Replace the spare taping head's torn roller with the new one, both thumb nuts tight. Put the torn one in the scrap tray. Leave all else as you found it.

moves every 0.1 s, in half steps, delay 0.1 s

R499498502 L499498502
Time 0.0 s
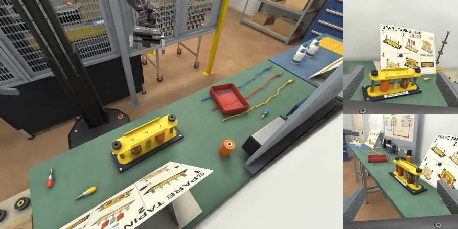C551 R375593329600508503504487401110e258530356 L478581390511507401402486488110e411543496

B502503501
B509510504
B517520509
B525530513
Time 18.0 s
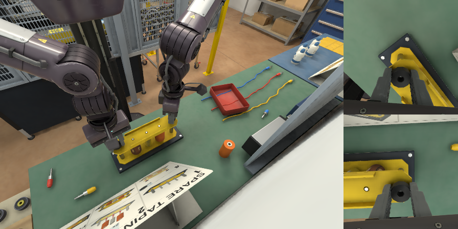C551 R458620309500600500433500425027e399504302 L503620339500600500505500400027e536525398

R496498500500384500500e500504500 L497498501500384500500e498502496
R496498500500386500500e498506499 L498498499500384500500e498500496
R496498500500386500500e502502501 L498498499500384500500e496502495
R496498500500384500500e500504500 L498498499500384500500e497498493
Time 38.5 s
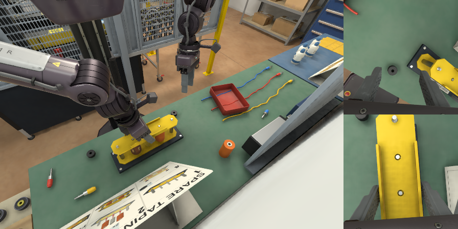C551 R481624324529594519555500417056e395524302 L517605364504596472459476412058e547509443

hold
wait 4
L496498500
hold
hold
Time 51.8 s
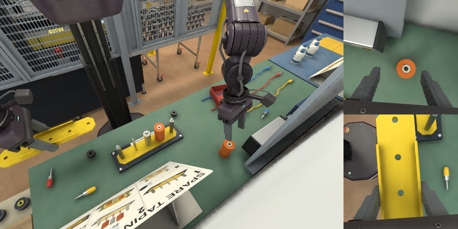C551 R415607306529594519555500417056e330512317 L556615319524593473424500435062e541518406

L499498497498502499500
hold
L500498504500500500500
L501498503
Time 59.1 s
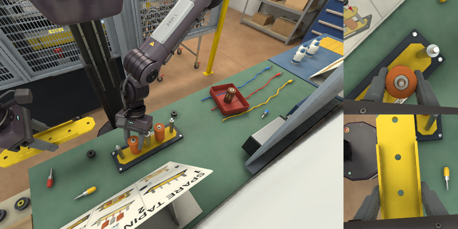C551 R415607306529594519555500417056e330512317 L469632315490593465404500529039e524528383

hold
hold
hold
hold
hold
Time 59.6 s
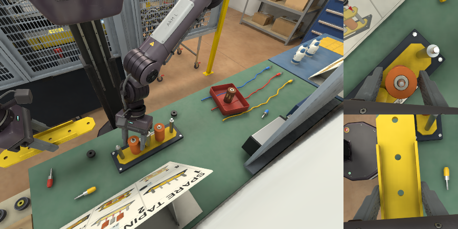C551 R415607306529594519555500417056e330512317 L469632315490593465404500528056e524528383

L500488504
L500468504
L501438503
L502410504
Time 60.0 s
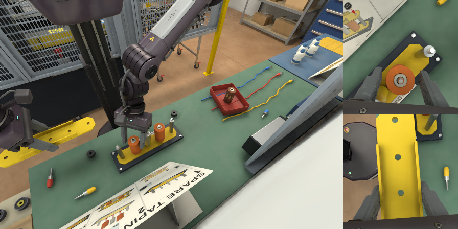C551 R415607306529594519555500417056e330513317 L469625315490593465404500529056e526524384

R512498507 L518408520502486504494e527448521
R532500512 L545430550506462510500e544462547
R560502520 L570456574510444515500
R592502529 L583478587510434518500
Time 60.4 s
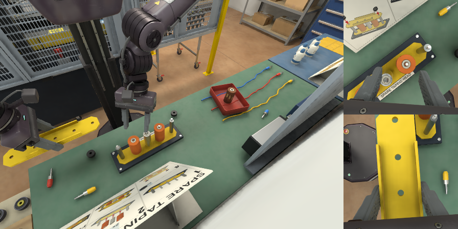C551 R419608308529594519555500416056e333512314 L475610322492594466401495510056e532516390

R611504536 L589488590509428517500
R616506536 L588492591509428517500
R616506536500502500500e620506459 L583492591507428516500
R616506536e625506470 L581490590505428515500e525492608
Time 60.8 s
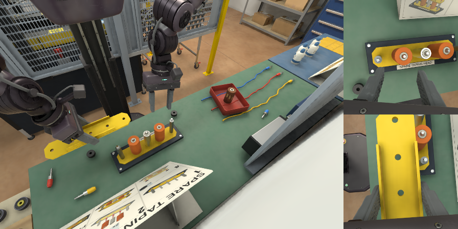C551 R447610315528594519555501416056e359514302 L497607343498595469415482451050e545516418

R617506534498500499500e627512482 L581490587505430515500
R619506535e624518495 L577490583503434514500
R608510534e614518505 L563494570503444511500
R588518529 L545496550503460507500
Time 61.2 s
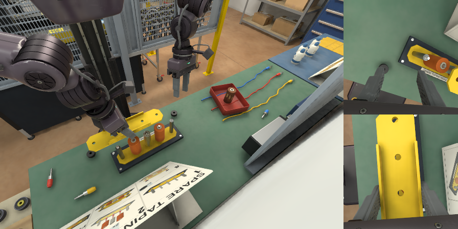C551 R471612321528594519555500416056e380516299 L512605359502596471446477419050e548515436

R557528518 L523496528502478504500
R523536504 L506496510502492501500
R499530497 L497498501501498498500
R492514498
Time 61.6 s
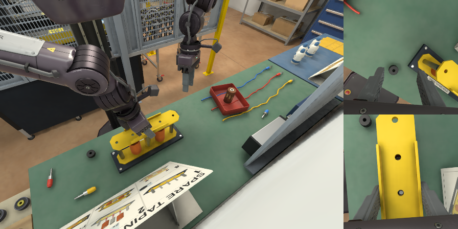C551 R482619325528594519555500416056e395521301 L518605364504596473460477411050e547514446

hold
hold
hold
L497498501
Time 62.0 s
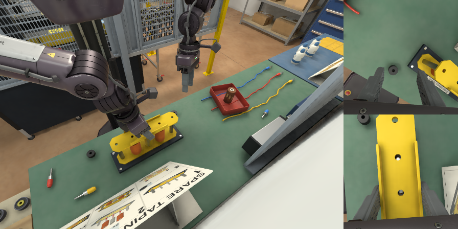C551 R481620325528594518555500416056e395522301 L518605364504596473460477411050e547514446

hold
R494498499
hold
R496496500
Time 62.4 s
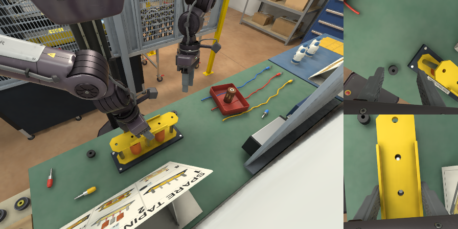C551 R481620324528594518555500416056e394522301 L517605364504596473460477411050e547514445

hold
hold
R497504501
R498510503
R498514503
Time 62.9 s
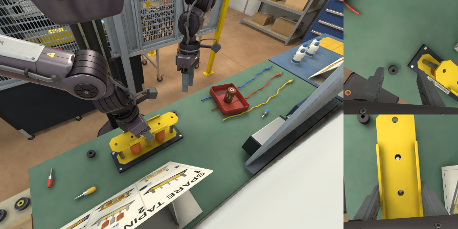C551 R481621324528594518555500416056e395523302 L517605364504596473460477411050e547514445

R497512501
R497510501
R497510501
hold
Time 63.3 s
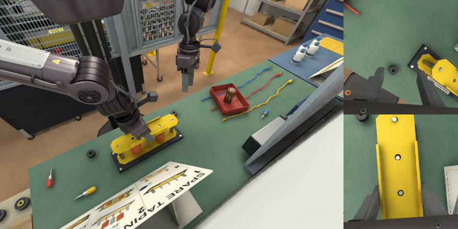C551 R481624324528594518555500416056e395524302 L517605364504596473460477411050e547514445

hold
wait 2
R497500501500500500516
hold
hold
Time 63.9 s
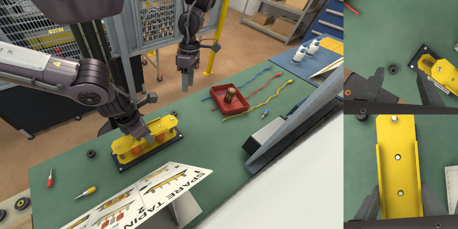C551 R481624324529594518554500416056e395524302 L517605364504596473460477411050e547514445

hold
hold
hold
R496496502 L497498501500498500500
R495478501 L495500501501482505500
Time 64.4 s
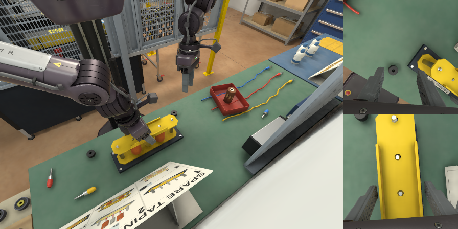C551 R481625324528594519555500416072e395524302 L517605364504596473460477411050e547514445

R492458498 L489502503505462512500
R481434493499500502500 L483504501507440516500
R462424489497500505476 L478506501509422520500
R427446482494500510500 L476506502511410521500
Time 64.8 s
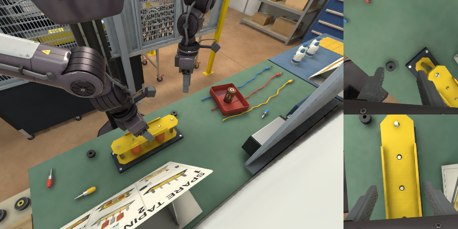C551 R479616324528594518555500416072e392520301 L516605364503597477487478403050e548515442

R397480478490500517500 L476506502513406517500e503506448
R380496475489500519500 L476508502514406515500e499506446
R378500474489500519500 L478508501513404513500e497508450
R379502477488500521500 L479510504513404510500e496500451
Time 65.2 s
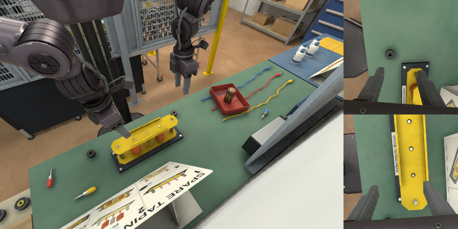C551 R460609320518598512554500416061e379512299 L511607364502599488555489417050e548517432

R381504478486500520500 L482514503512408507500e495496453
R392522478487500518500 L482532503510426506500e492512458
R408548483490500517500 L483554501508448502500e493528465
R443574490 L490574501504474500500e492538474
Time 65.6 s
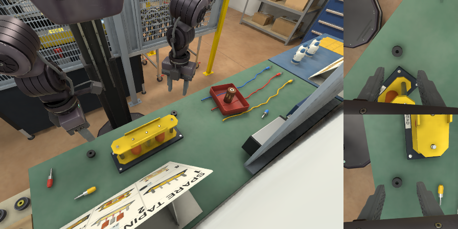C551 R434611315505600502554500416048e366510300 L507612365500600498595499468050e546518423

R479586497 L497582501e491538480
R495572501 L501568503
R499546502 L501544503
R499520502 L500520504
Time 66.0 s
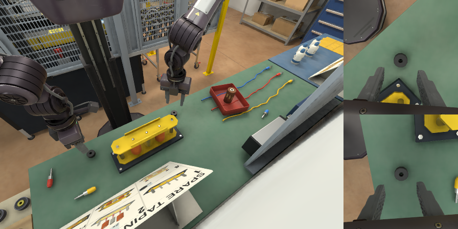C551 R427628313500600501554501416048e366517300 L506628364500600501598500480050e544526418

R498504503
hold
hold
hold
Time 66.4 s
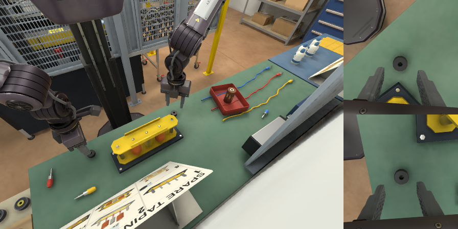C551 R427631313500600500554500416048e367518300 L506631365500600500598500479050e544527418

hold
R502498501 L498498499
R502498504
hold
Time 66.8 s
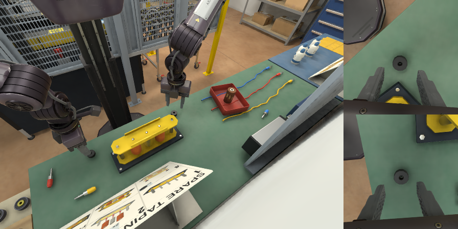C551 R427631313500600500554500416048e367518300 L506631364500600500598500479050e544527418

L499500502
hold
hold
R500516500 L499516502
R498536499 L497534501
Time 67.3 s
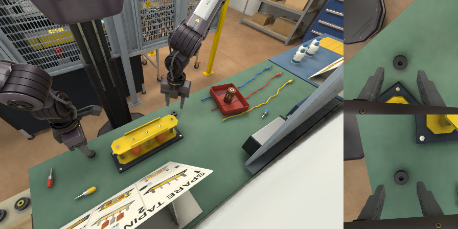C551 R427632313500600500554500416048e368519300 L506632364500600500598500479050e544528418

R496548500 L498548499
R497550501 L500552500500498500500
R499546502 L499544502
R499534502 L498534503
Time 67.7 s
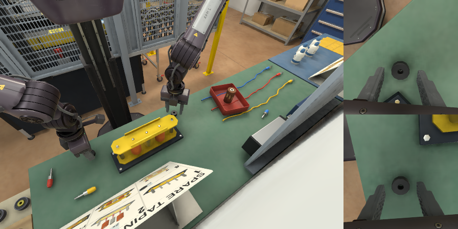C551 R427642313500600501554501416048e370524300 L506642364500600501598500480050e542532416

R499516502 L498518503
R499504502
hold
R499498502500498500467 L499498502500500500465
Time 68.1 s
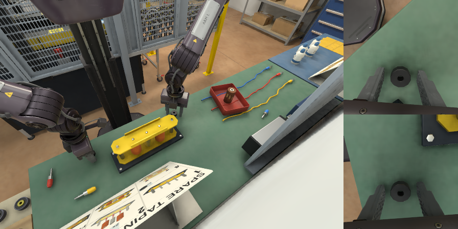C551 R427645313500600500554500416048e372526301 L506645364500600500598500480050e541535415

hold
hold
hold
hold
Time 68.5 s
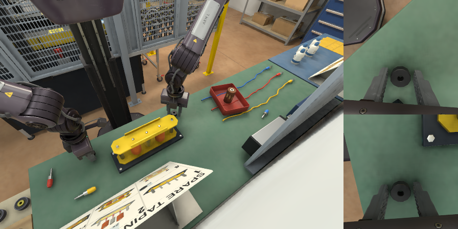C551 R427645313500600500555500417028e372526301 L506645364500600501598500480027e541535415

hold
hold
hold
R499480502e504486498 L499476502e505484499
R499458502 L499448502e511468502
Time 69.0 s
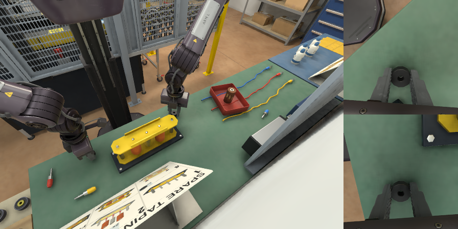C551 R427645313500600500555500417027e372526301 L506645364500600501598500480027e541535415

R497432501 L500416500
R498412503 L498396499
R505400503 L497390486500494500500
R516400500499496502500 L495402469500482500500e502456480
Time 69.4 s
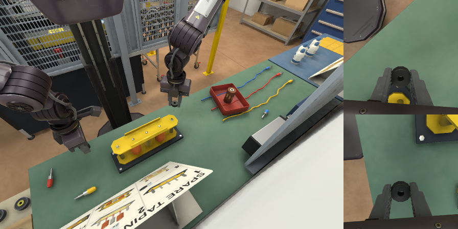C551 R428626313501600500555500417027e366516300 L505622363500600500598500482027e545524418

R540420496499474502500 L494434440502450501500e490458446
R564448494499448502500 L491464418502420501500e478480424
R586474488502430501500 L492486407500410500500e470504424
R599488489502424501500 L490498411500416500500
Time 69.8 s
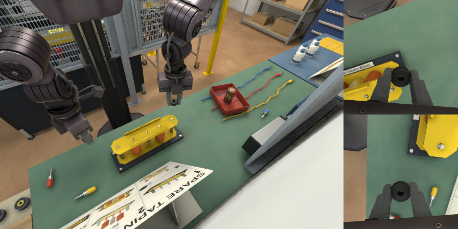C551 R441613311500600500580500440027e377509299 L504613346500600500594500533027e541519405

R595496493500430500500 L491514444500448500500
R578504498498440499500 L495528481498480499500
R546516501499464497500 L497520501
R514524504 L498504503498498499500
